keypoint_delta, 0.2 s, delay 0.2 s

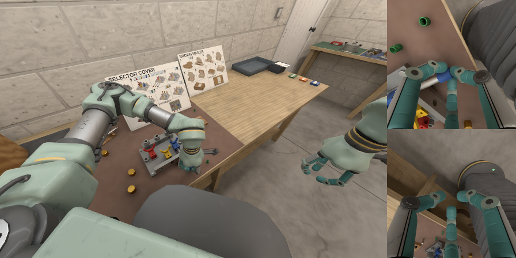R 380 386 180, 0 100 0, -69 0 -73, 23, tips 0 -20 147, 16 10 146, -16 9 146. L -8 521 262, 0 100 0, 57 0 -82, 10, tips 0 5 145, 16 -8 146, -15 -7 146. Base. Head 15 46. Camera 1378, 0 72 69, 100 0 0

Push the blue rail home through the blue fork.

R500500500503500503497500497t500499500i500500500m500500500 L486500519494500509506500492t500495497i487504494m512504495 B500500500
